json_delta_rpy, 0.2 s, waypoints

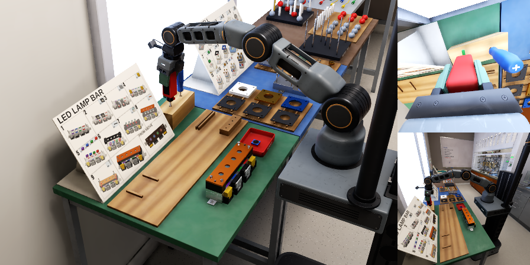R 716 -71 185, 21 -2 -98, -5 -100 1, 42. Base. Camera -155 1264 1029, 40 -72 -56, -87 -48 0

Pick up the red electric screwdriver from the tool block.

{"arm": {"position": {"x": 0.1, "y": 0.0, "z": -0.1}, "grip": 0.34}, "base": {"forward": 0.2, "left": 0.0, "turn_left": 0.0}}
